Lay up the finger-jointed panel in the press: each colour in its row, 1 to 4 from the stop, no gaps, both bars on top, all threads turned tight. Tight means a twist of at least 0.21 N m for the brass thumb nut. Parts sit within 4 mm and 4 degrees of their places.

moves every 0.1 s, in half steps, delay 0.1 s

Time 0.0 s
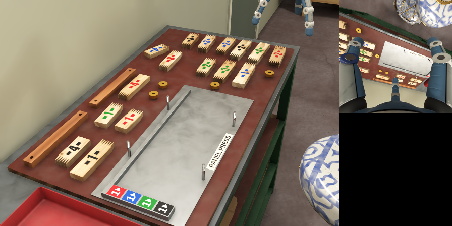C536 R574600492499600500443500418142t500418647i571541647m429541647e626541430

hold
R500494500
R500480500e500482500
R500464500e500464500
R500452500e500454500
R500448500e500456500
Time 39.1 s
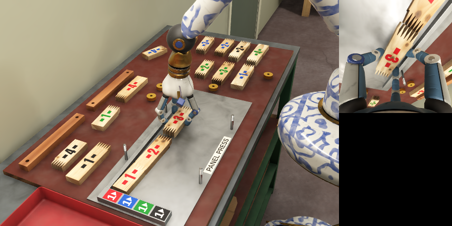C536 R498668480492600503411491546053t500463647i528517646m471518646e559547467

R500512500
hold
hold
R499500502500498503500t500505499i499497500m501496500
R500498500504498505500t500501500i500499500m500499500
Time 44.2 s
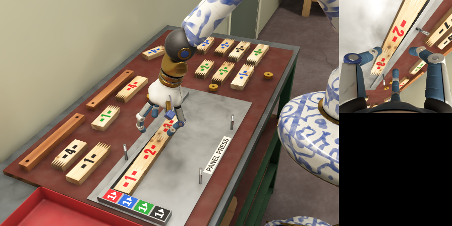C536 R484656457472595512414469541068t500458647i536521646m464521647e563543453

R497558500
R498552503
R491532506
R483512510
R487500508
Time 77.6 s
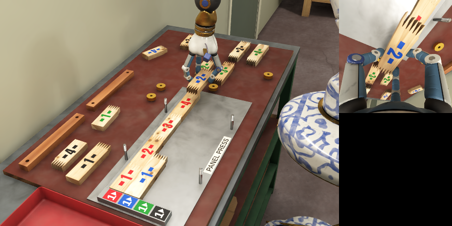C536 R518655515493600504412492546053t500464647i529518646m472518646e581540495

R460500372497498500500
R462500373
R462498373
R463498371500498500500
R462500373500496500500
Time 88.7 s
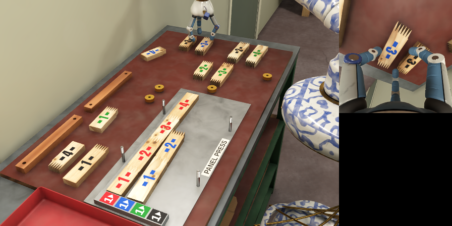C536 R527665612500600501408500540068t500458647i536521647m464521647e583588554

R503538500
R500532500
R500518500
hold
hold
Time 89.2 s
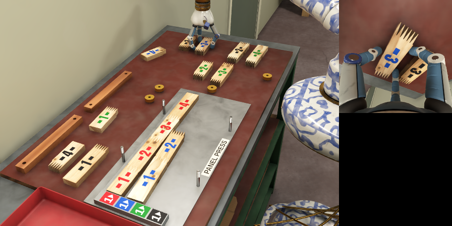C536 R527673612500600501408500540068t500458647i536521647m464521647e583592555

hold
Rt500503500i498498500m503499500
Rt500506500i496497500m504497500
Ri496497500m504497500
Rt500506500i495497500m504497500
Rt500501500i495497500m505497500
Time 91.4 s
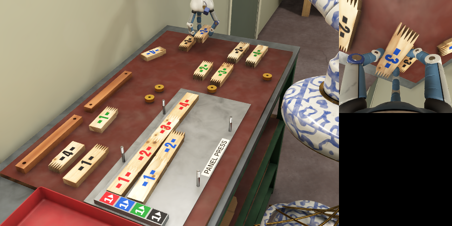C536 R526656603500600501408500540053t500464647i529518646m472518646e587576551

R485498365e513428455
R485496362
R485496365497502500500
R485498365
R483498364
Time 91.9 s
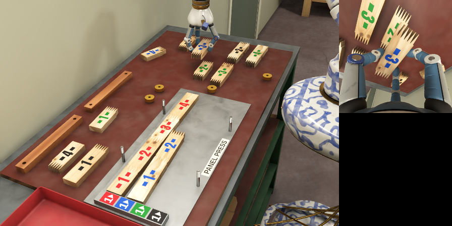C536 R523656572500600501409499541053t500464647i529518646m471518646e589557540

R483498364498502499500e485466452
R483498364e484472454
R485498365
R485498365
R484498367497502500500i496494498m504494498
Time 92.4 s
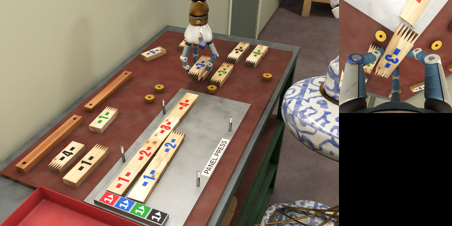C536 R518655533500600501410500543053t500464647i529518646m471518646e585548526

R484498367
R484498367
R485498365e470496453
R487502372500502500500e468502456
R490528406
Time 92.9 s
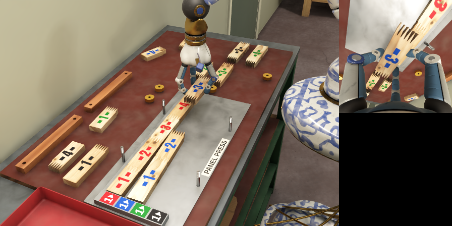C536 R514655498500600500410500544053t500464647i529517646m472517646e578544512

R493556442
R496564475
R500554493
R502542501
R500534503
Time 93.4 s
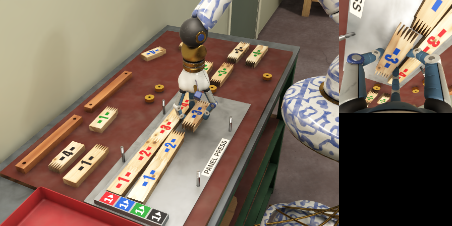C536 R512667483500600500411500545053t500464647i529517646m472517646e568550507

R500520500i497495499m503495499
hold
R500500500
hold
Rt500505499i498496499m502496499
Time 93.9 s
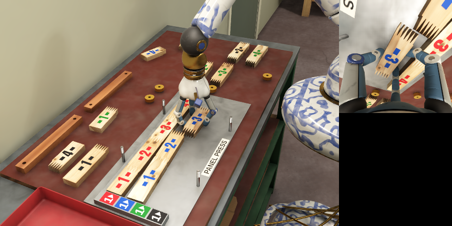C536 R512672483500600500410500545053t500464647i529517646m471517646e565552507

R500498500500500503500t500502500i499499500m501499500
R500496500504500508500t500499500i501500500m499500500
R502494501508500516500t500499500i501501500m499501500
R504492498512500524500t500498500i502501500m498501500
R504490498514500528500i502501500m498501500
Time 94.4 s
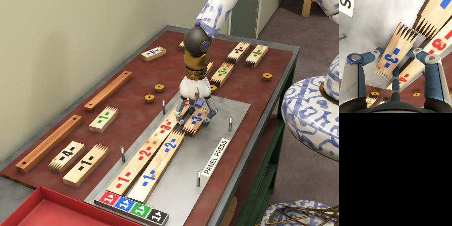C536 R512671484496600502411496545055t500462647i529518646m471518646e567550504

R502490497513500527500
R493492502509500519500
R483494510506500512500i502501500m498501500
R476496512505500511500
R477496511506500509500
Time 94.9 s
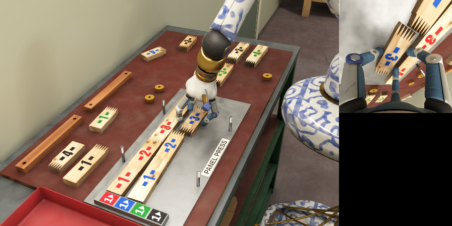C536 R510669484475596512414473543060t500460647i532519646m469519646e571543492

R485498507m499500500
hold
R499500502500500503500t500501500
hold
R500498500500500500500
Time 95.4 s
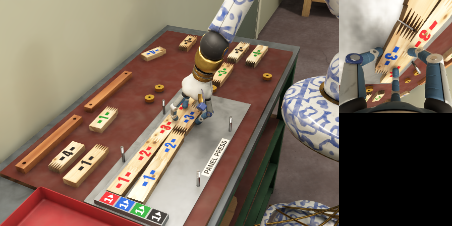C536 R507669486471595514415468542062t500460647i533520646m467520646e571543489

Rt500502499
hold
R503500502498500499500t500499499i503501500m498501500
R517496510491492496500m497501500
R536494519480484493500t500498500m497501500
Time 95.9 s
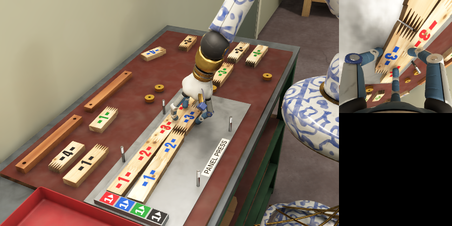C536 R507668486471595514415468543063t500460646i533520646m467520646e571543490

R550490527472478491500
R553488529469474492500
R547488527470476493500i501500500
R539494521475480494500
R523510512485488497500
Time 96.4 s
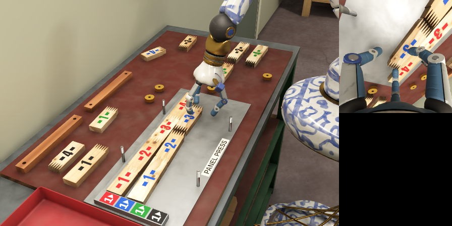C536 R518666491477597489407482532067t500458646i536521646m464521646e582543516

R509526504493496500500
R498528493498500506500
R493518485502502511500
R493508482504502515500
R493508482502498514500t500499501
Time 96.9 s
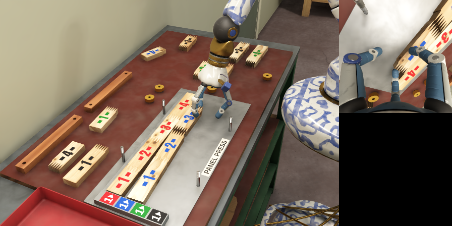C536 R521670492476595482406481528067t500459646i536521646m464521646e582546522

R492510484500478510500
R492510484499456504500t500495502e500542564
R491510486499446504500
R492510487499448504500t500492503
R493510492499466504500t500492503m504503500
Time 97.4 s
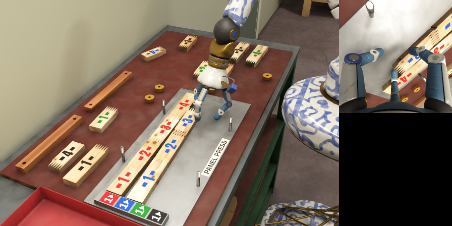C536 R520670488475594477403477509066t500462645i536521646m461519646e583551529

Rm505503501
Rt500491502m508504501
Rt500490502m509505501
R494512498499498504500t500490502m510506500
R496512502498508503500t500489502m511507500
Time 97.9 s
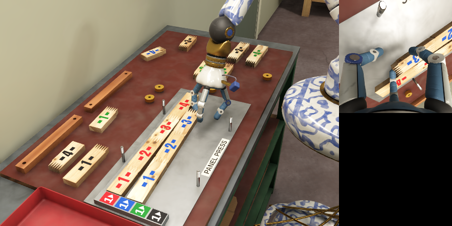C536 R520670487480594472403477491068t500461646i536521646m457515646e583555534

R497510508499522502500t500489502m512507500
R496510512499528502500t500488502m511507500
R496510512499526502500m510508500
R498510509498518503500t500488502m507508500
Rt500488502
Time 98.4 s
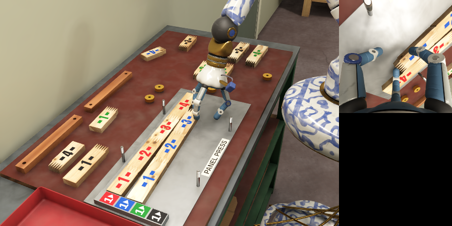C536 R520670489476594476403478511065t500460646i536521646m468523647e583551529

Rm503505500
Rt500487503m501502500
R500508503t500485502i502501500m498502500
R504502508t500483502i503502500m495502500
R509496514t500482501m494502500
Rt500483501m494499500
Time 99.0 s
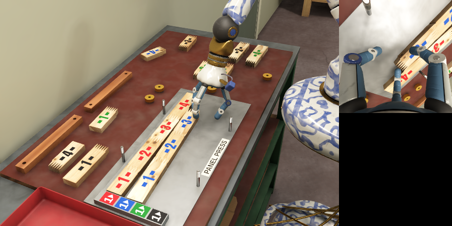C536 R520669490475594475403478513072t500455647i538522646m467527647e584551529

R505500506t500489500m496496500
R502502501502498501500t500494500m497496500
Rt500497500
Rt500499500
Rt500497499m501499499
R500482500t500501499i497499500m503498500
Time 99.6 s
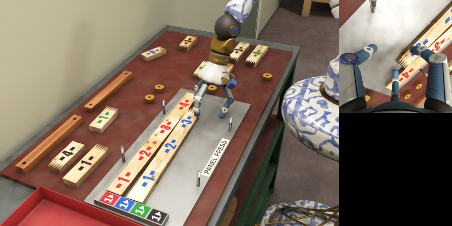C536 R521669491475594476403477512080t500446648i539522646m461523647e586550530

R500450500t500508499m502499500
R485440477506508499500t500511499
R459454440514520498500t500501500i497498500m503498500e469458408
R434474407520528497500t500505499i490494498m510494498e437464369
R427486397523530499500t500504500i501500500m500501500e427482360
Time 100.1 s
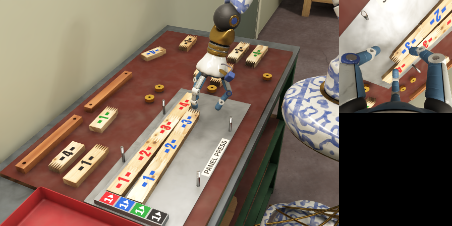C536 R517659486474595482404477517071t500454646i536521646m464521647e587544521

R427490397523532502500t500508499i495497499m505497499e431500368
R429492398522532504500t500502501i505503501m495503501
R434494407521530505500
R445496420518524506500
R463514448512516504500
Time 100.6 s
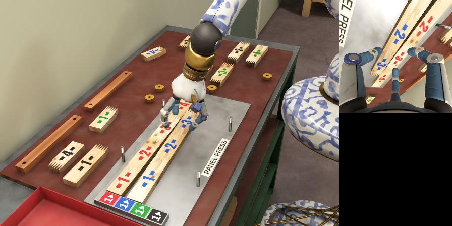C536 R498657460472596507412471538065t500458647i534520646m466520647e569545489

R484538478i501500500
R494554498
R499556502
R496540502
R492518507
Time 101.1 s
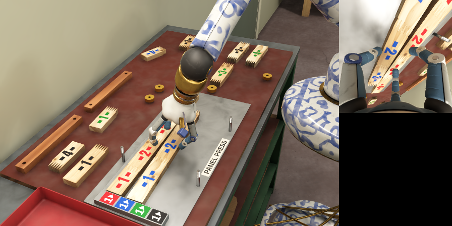C536 R493666454471595515415468542068t500458647i536521646m464521647e560552480

R488504509
R487500508
R489500505
R495500504
Rt500501499
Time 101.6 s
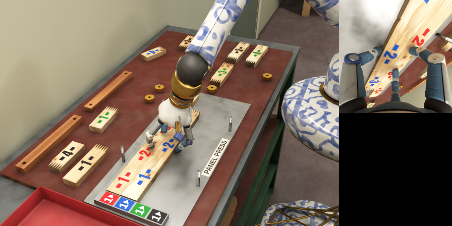C536 R491668455471595514415468542068t500458647i536521646m464521647e558555480

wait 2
R503498500
R508496496t500502500
R511472495t500502500
R506436499e528470516
R498428533504490498500t500500501e530468537
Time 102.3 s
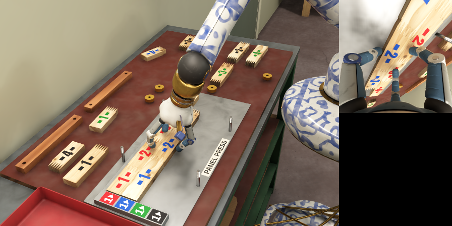C536 R492666455471595514415468542068t500458646i536521646m464521647e560553480

R493450584511474495500t500499500e527476555
R488476621516464492500e521486565
R488492635519458491500e516496569
R488500638519456491500e511502570
R488504638519456491500e511506570
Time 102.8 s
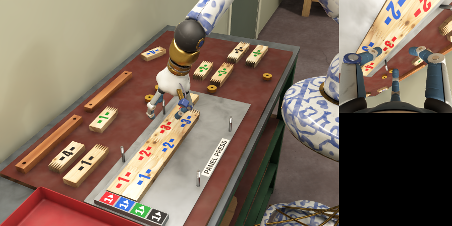C536 R490655476472594517407469518068t500458646i536521646m464521647e567548494

R485502638519458491500
R487502637520458490500
R488502638520456490500
R488502638518456489500
R485502638518456489500
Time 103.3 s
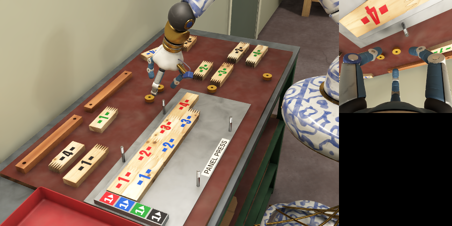C536 R487656513472594521406478476068t500458646i536521646m464521647e570551512

R485502638518456489500e511538570
R488502638520458490500e512542568
R488502638520458490500
R487502637518456489500
R485502638518456489500
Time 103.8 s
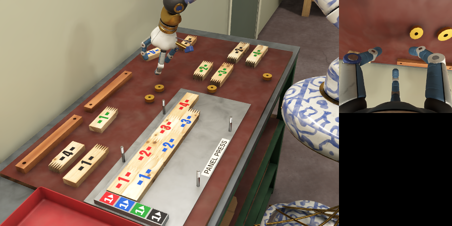C536 R484656545473593525419492442068t500458646i536521646m464521647e572561530

R485502638519458487500
R487502637519458487500
R486502631519458487500
R486502624518460489500
R491502590513472492500
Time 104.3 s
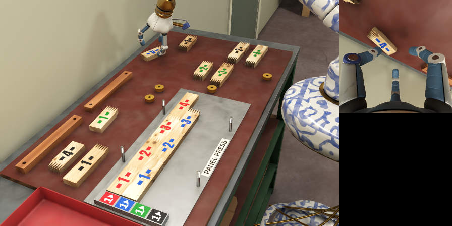C536 R481657581474592529447511416068t500458646i536521646m464521647e571578542

R495500541
hold
R497498498503500500500
hold
hold
